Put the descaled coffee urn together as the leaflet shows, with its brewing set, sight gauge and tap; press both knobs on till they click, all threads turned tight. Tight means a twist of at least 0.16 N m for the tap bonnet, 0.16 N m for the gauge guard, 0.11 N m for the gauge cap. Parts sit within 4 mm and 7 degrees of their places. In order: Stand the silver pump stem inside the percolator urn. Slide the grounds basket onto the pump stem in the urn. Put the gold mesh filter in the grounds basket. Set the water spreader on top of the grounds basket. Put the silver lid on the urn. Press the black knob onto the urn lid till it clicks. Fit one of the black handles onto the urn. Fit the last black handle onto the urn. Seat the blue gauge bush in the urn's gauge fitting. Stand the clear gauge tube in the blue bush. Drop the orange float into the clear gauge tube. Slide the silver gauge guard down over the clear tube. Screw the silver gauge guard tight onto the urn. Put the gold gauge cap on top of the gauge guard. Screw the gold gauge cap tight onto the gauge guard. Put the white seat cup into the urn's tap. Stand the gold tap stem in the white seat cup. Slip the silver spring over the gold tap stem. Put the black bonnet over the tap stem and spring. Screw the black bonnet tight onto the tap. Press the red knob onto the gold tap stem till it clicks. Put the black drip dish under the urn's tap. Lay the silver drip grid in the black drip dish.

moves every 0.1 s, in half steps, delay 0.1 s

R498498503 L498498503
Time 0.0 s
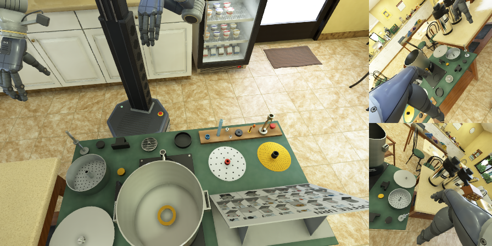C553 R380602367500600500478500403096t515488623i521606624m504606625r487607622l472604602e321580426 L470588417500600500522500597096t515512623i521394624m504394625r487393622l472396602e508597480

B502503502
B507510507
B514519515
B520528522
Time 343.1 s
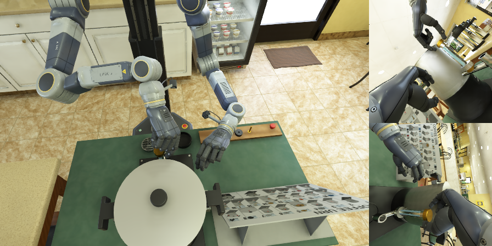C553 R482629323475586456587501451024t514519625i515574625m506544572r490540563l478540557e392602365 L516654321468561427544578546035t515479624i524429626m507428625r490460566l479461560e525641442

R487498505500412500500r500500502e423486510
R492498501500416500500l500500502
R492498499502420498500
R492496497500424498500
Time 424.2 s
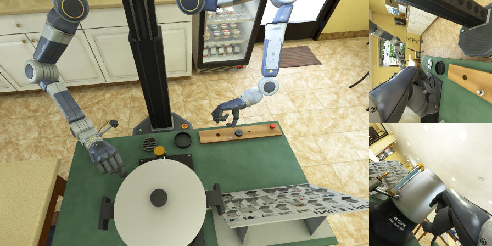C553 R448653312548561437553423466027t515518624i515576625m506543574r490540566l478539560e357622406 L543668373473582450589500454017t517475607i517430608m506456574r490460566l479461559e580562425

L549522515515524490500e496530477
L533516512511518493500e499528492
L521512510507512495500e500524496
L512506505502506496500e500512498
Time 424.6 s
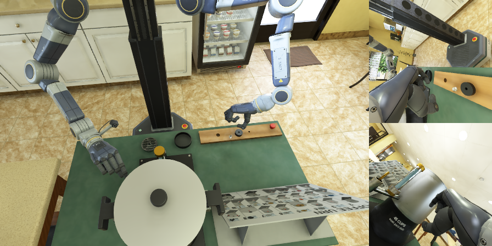C553 R448653312548561437553423466027t515518624i515576625m506543574r490540566l478539560e356622406 L553673376472588462581501441017t517475607i517430608m506456574r490460566l479461559e580566423

L506502503502502498500e498508498
Le500508500
hold
hold
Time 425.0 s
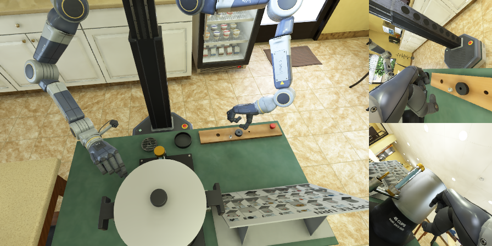C553 R448653313548561437553423466027t515518624i515576625m506543574r490540566l478539560e356622406 L555674377472589465579501439017t517475607i517430608m506456574r490460566l479461559e580569423

hold
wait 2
L496498502
hold
hold
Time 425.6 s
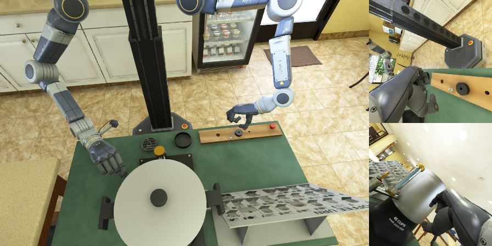C553 R448653312548561437553423466027t515518624i515576625m506543574r490540566l478539560e356622406 L555674377472589465579501439017t517475607i517430608m506456574r490460566l479461559e580568423

hold
Lt500501501i500499502
Lt501506508i499492510
Lt501518516i498479516
Lt500529515i499472513
Lt500528507i500478505
Lt498518500i501489500
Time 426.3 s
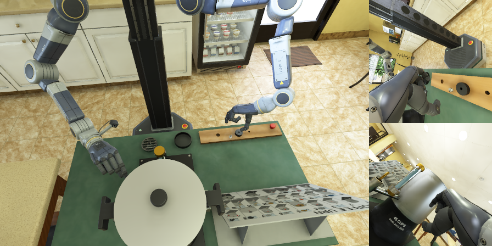C553 R448653312548561437553423466027t515518624i515576625m506543574r490540566l478539560e356622406 L555674377472589465579501439055t518499624i515403625m506456574r490460566l479461559e580568423

Lt497508499i500494499
hold
hold
Lt500501500
L498500502t500489501i500506501
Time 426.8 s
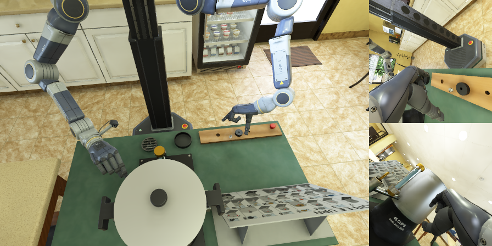C553 R448653312548561437553423466027t515518624i515576625m506543574r490540566l478539560e356622406 L555674377472589465579501439071t515512623i515396624m506456574r490460566l479461559e580568423

L498504502i500512501
L500508502t501486501i500511500e500514502
L500512502i500507499e501522508
L500516502i500509499e501526510
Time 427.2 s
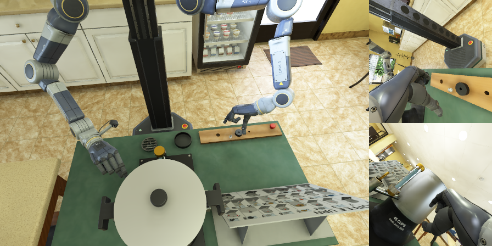C553 R448653312548561437553423466027t515518624i515576625m506543574r490540566l478539560e357622406 L555675377472589465579501439053t515501626i515408626m506456574r490460566l479461559e580570423

L498520500498500500500t500497498i500512500e499526506
L500522500t499491499i500512500e498526502
L498524500t499489500i500512500e496528498
L500522502500502498500t500488500i500512500e496526500
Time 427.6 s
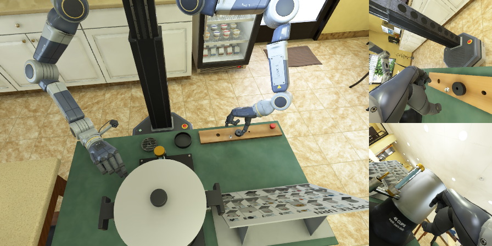C553 R448653312548561437553423466027t515518624i515576625m506543574r490540566l478539560e356622406 L555680377472589464579500438036t515491624i515422625m506456574r490460566l479461559e580577425

L500518502t500490500i500505500e497528506
L498514502t500491500i500505500e497524506
L498510502i500501500e497518506
L500506500t500499500i500507499m500500499r500500499
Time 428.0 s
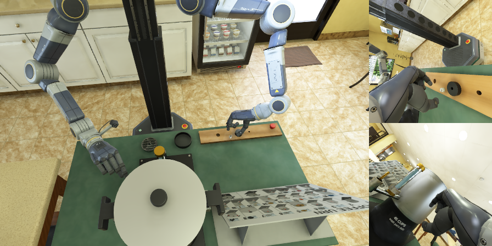C553 R448653313548561437553423466027t515518624i515576625m506543574r490540566l478539560e357622406 L555684377472589465578500438021t515479624i515430625m506456574r490460566l479461559e579581426

Lt500499500i500502500m499500500r500499500
Lt500499500i500501500r500500501
Lt500493499i500504499m500500499r500500499l500500499
Lt500499500i499500500m500500501r500501500l500500501
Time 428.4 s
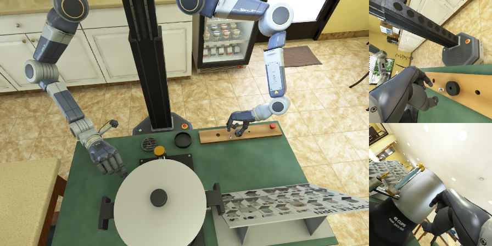C553 R448653312548561437553423466027t515518624i515576625m506543574r490540566l478539560e357622406 L555685376472589465578500438015t515475624i516435625m506457574r490460566l479461559e579583426

Lt500496499i500503499m500500499r500500499l501500500
Lt500500501i500497501m500500501r500500501l500500501
hold
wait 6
L494514501498498500500e497522506
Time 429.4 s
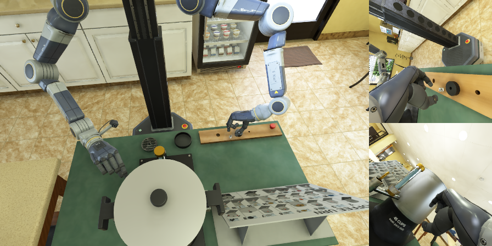C553 R448653312548561437553423466027t515518624i515576625m506543574r490540566l478539560e357622406 L555685376472589465578500438014t515473625i515433626m506457574r490460566l478461560e579583426

L492528501e493540511
L494532501e489546509
L496528502e489542505
L498522502500500500500
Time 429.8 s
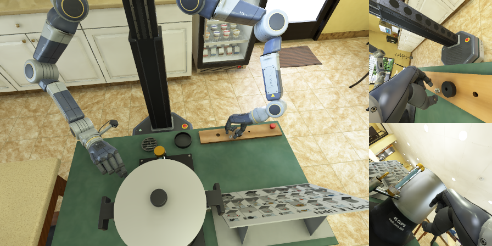C553 R448653312548561437553423466027t515518624i515576625m506543574r490540566l478539560e357622406 L554691376472589464579500438014t515473625i515433626m506457574r490460566l478461560e578589428

L500514502
hold
L498502500
hold
hold
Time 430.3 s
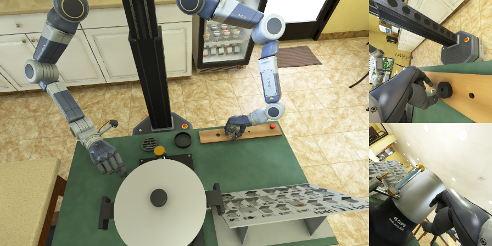C553 R448653313548561437553423466027t515518624i515576625m506543574r490540566l478539560e357622406 L554693376472589464579500438013t515473625i515434626m506457574r490460566l478461560e576593428

L498500500
L498498500t500494500i500504500
Lt500493500i500505500
L500498502t500493500i500506500
Lt500498500i500506500
Li500506500
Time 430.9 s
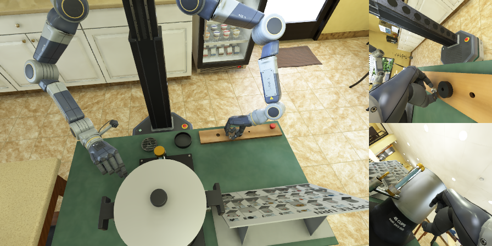C553 R448653312548561437553423466027t515518624i515576625m506543574r490540566l478539560e357622406 L554693376472589464579500438004t515467625i515439626m506457574r490460566l478461560e577593428

Li501506500
Lt500501499i501507499
Lt501496499i501504499
Lt501490498i501506498m500500498r500500498l501500498
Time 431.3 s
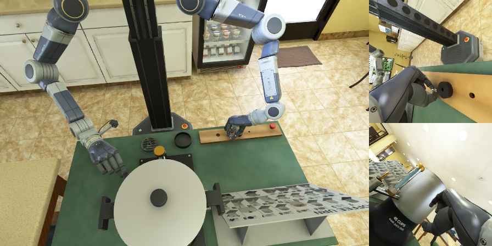C553 R448653313548561437553423466027t515518624i515576625m506543574r490540566l478539560e357622406 L554693376472589464579500438004t515469625i516443626m506457574r490460566l478461560e577593428

Lt501491498i501504498m500500497r500500497
Lm500500497r500500497l501500497
Lm500500497r500500497
Lt501494499m500500497l500499498
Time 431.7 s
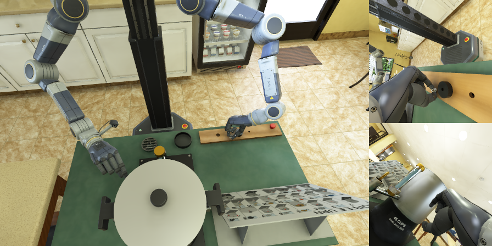C553 R448653312548561437553423466027t515518624i515576625m506543574r490540566l478539560e357622406 L554693376472589464579500438002t515466625i516443626m506457572r490460564l479461558e577593428

hold
Lr500499499l500499499
L498498500
L496494500
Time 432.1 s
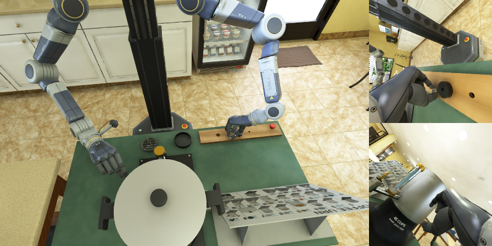C553 R448653312548561437553423466027t515518624i515576625m506543574r490540566l478539560e357622406 L554693376472589464579500438002t515467625i516443626m506456569r490460562l479460556e577593428

L494488499500498500500
L486480497500494500500
L475474489500492500500
L462466482500488500500
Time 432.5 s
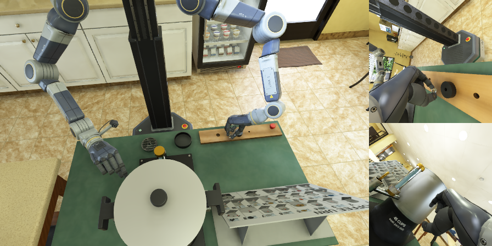C553 R448653312548561437553423466027t515518624i515576625m506543574r490540566l478539560e357622406 L552691376473589463580500440002t515467625i516443626m506456569r490459561l479460555e577591429

L448460476500484500500
L435456471500480500500
L423452468500476500500
L417448463498472500500
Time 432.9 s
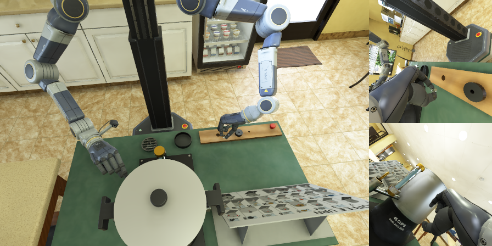C553 R448653312548561437553423466027t515518624i515576625m506543574r490540566l478539560e357622406 L542683370477589461586500450002t515466625i516443626m506456569r490459561l479460555e579586431

L414448461498472502500
L412448460500472502500
L412446460500472500500
L412446460498472500500t502493498m500500499r500499499l500500499
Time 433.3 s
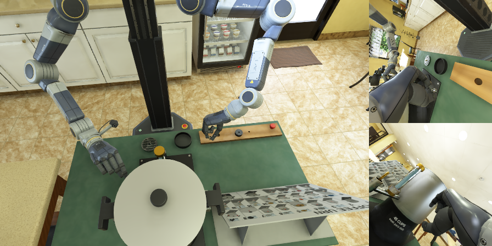C553 R448653313548561437553423466027t515518624i515576625m506543574r490540566l478539560e357622406 L524672361486589457595500469002t515466625i516443626m506456569r490459561l479460555e580579427

L412446458498472502500i500506498r500499498
L414448459500472502500m500499498l500500499
L414448461500472500500
L414448461498472500500t501493498
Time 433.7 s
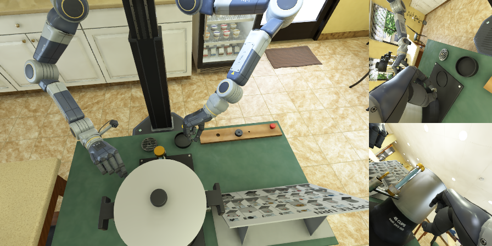C553 R448653312548561437553423466027t515518624i515576625m506543574r490540566l478539560e357622406 L503659350497589455600500493002t515466625i516443626m506456567r490458560l478460554e573562407

L415450463498474502500
L425456466498476502500t501494498
L437464471498478500500i501505499
L450476477500484500500m500501500
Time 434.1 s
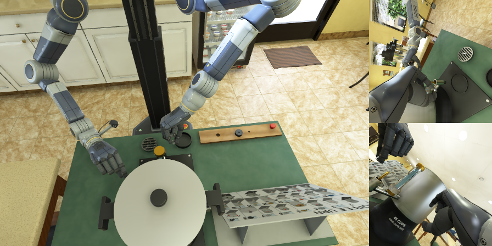C553 R447653312548561437553423466027t515518624i515576625m506543574r490540566l478539560e357622406 L487650343505589455599500510002t515466625i516443626m506455567r490458559l478460554e559547392

L464486482500488500500m500501501r500500501
L477496490498492500500i501506498
L488502497498496500500
L496504500
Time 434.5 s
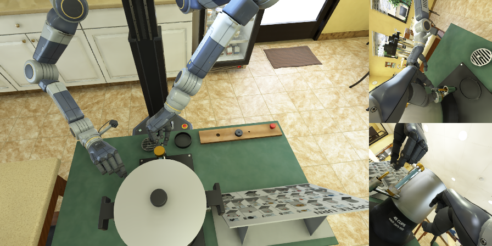C553 R447653312548561437553423466027t515518624i515576625m506543574r490540566l478539560e357622406 L479646338510589455598500521001t516466624i516443626m506456568r490458560l478460554e544539383

L500504502
L500502502
hold
hold
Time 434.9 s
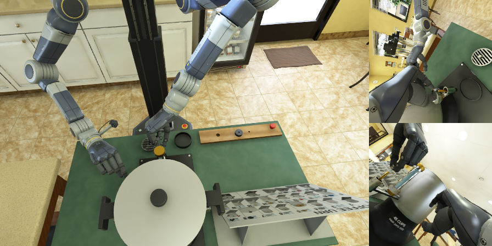C553 R447653312548561437553423466027t515518624i515576625m506543574r490540566l478539560e356622406 L478647338510589455598500521002t515466624i516443626m506456568r490458560l478460554e544540383

hold
hold
hold
L504500502
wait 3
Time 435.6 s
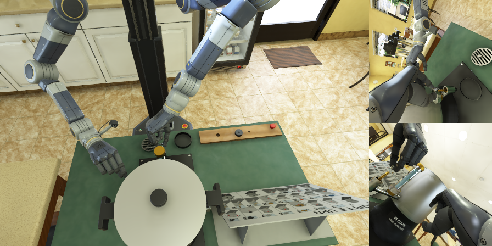C553 R447653312548561437553423466027t515518624i515576625m506543574r490540566l478539560e356622406 L479647338510589455598500521002t515466624i516443626m506456568r490458560l478460554e544540383

hold
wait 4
L500506500
L500512500
L500512500
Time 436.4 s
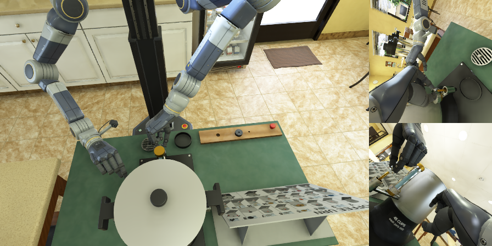C553 R447653312548561437553423466027t515518624i515576625m506543574r490540566l478539560e356622406 L478648338510589455598500521002t515466624i516443626m506456568r490458560l478460554e544541383

L500510500
L500508502
L500506502
L500504502
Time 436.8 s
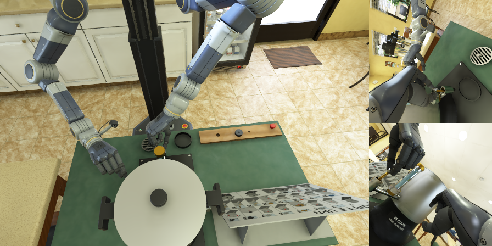C553 R447653312548561437553423466027t515518624i515576625m506543574r490540566l478539560e356622406 L478651338510589455598500521002t515466624i516443626m506456568r490458560l478460554e545544381

hold
hold
L502498502t500495499l500500501
L502500502
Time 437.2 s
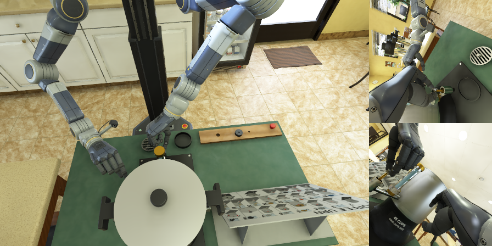C553 R447653312548561437553423466027t515518624i515576625m506543574r490540566l478539560e356622406 L478651338510589455598500521002t515466624i516443626m506456568r490458560l478460554e545544381

L500508502
L500518502
L500522502
L502522502
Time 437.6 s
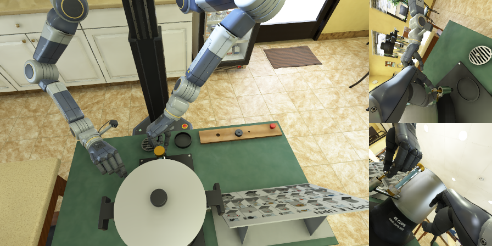C553 R447653312548561437553423466027t515518624i515576625m506543574r490540566l478539560e356622406 L478654338510589455598500521002t515467625i516443626m506456568r490458561l478460555e545546381

L500518502
L500512502
L500506502
hold
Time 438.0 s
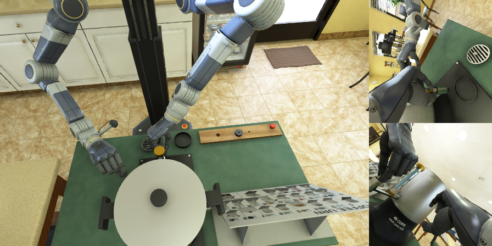C553 R447653312548561437553423466027t515518624i515576625m506543574r490540566l478539560e356622406 L478658338510589455598500521002t515467625i516443626m506456568r490458561l478460555e545551380

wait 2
Lt500497499i500503499
Lt499500500i500501500
Lt500502500i500498500
Lt501503500i500497500
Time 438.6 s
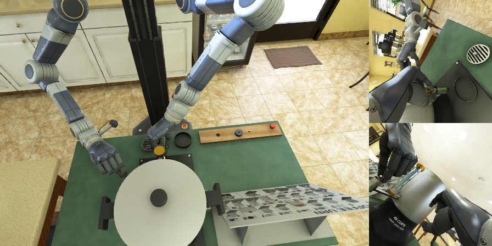C553 R447653312548561437553423466027t515518624i515576625m506543574r490540566l478539560e356622406 L478658338510589455598500521004t514468625i516442626m506456568r490458561l478460555e545551380

Lt501504500i500496500
Lt500506500i499491500m500500502r500500501l500500501
Lt500504500i499493500r500500502l500501502
Lt500502500m500500502l501501503
